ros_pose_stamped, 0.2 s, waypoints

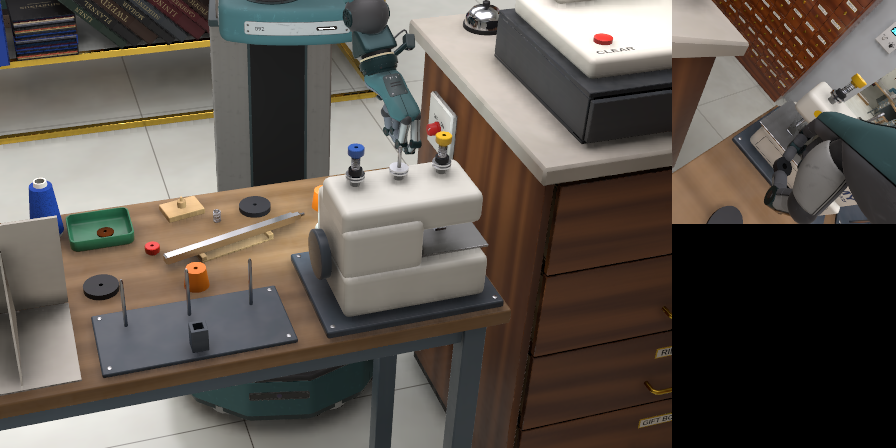R 519 207 151, -2 -1 -100, 92 38 -2, 8, tips 18 31 106, 18 63 107, 7 44 63. Camera 2134 -46 1090, -83 7 -56, 8 100 2
pose: {position: {x: 0.5185, y: 0.2069, z: 0.1512}, orientation: {x: -0.556, y: -0.831, z: 0.010, w: 0.007}}
gripper: {position: 0.0075}
thumb: {thumb_x: 0.0177, thumb_y: 0.0314, thumb_z: 0.1062}
index: {index_x: 0.0177, index_y: 0.0633, index_z: 0.1074}
middle: {middle_x: 0.0067, middle_y: 0.0444, middle_z: 0.0631}

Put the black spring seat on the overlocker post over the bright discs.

pose: {position: {x: 0.5551, y: 0.1999, z: 0.1884}, orientation: {x: -0.570, y: -0.821, z: 0.014, w: 0.008}}
gripper: {position: 0.0000}
thumb: {thumb_x: 0.0179, thumb_y: 0.0352, thumb_z: 0.1049}
index: {index_x: 0.0188, index_y: 0.0605, index_z: 0.1057}
middle: {middle_x: 0.0067, middle_y: 0.0445, middle_z: 0.0631}
